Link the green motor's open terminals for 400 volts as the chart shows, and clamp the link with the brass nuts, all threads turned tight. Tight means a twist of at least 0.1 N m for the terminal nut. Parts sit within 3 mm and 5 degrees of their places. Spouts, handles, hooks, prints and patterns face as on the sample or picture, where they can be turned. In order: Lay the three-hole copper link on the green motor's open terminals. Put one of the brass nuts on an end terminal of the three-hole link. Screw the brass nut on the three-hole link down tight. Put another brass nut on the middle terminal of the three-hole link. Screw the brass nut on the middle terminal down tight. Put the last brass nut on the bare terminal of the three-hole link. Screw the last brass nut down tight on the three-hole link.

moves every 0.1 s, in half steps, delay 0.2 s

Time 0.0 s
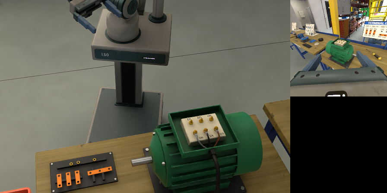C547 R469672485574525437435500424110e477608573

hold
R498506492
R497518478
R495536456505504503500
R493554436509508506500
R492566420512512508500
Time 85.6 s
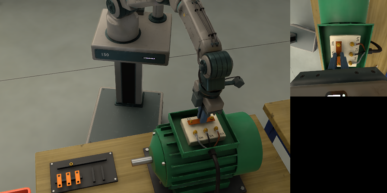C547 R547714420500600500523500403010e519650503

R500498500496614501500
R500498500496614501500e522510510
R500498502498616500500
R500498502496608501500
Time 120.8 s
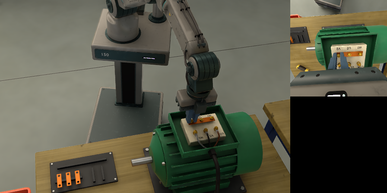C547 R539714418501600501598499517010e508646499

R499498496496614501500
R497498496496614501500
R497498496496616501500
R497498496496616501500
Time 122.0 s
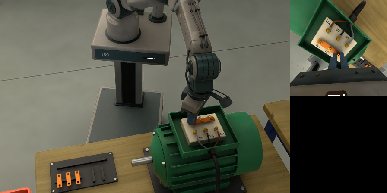C547 R539714417501600500438500421010e520650503

R498498502498570502500
hold
hold
hold
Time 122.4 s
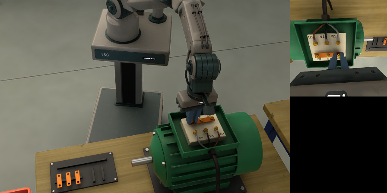C547 R539714417500600500404500471010e523653503

R498498502500498500510
R498498502500488500508
R498498500502452500500
R498500500502412502500
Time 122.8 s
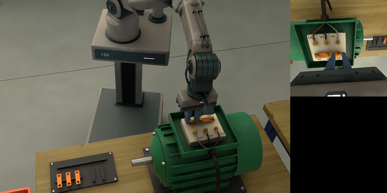C547 R539714417500600500404500471020e523652504

R498500500502388500500
R500500502502382500500
R498500500502382500500
R498500500502382500500
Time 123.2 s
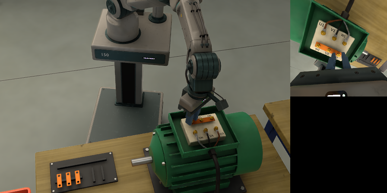C547 R539714418500600500439500421018e521651503

R498500500504382501500
R500500500502380502500
R500500500502380500500
R500500502502380500500e485490497
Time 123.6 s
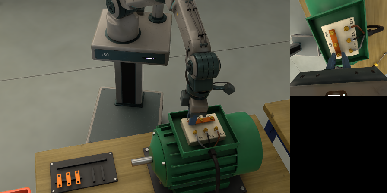C547 R538714418500600500517500401018e517648502

R498500500504382499500
R500500500504382499500
R498500500502382500500
R498498500502380500500
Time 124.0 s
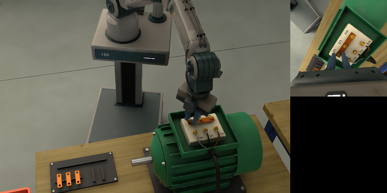C547 R539714418500600500585500447018e513647501

R500500500502380502500
R500500498502382502500
R500500500502382500500
R498498500502382500500
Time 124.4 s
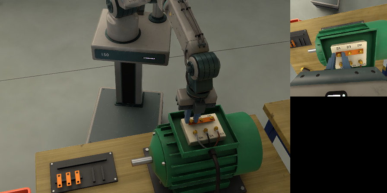C547 R539714418500600500596500528018e509646500

R500500500502380500500
R500500500502380500500e487498495
R498500500502382500500
R498500502502382502500
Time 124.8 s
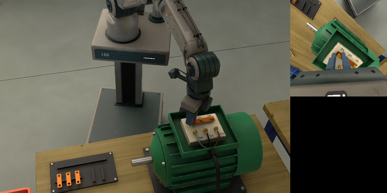C547 R539714418500600500544500590018e505645498

R500500500502382502500
R500500500502384500500
R500500500502404500500
R498500500502430500500
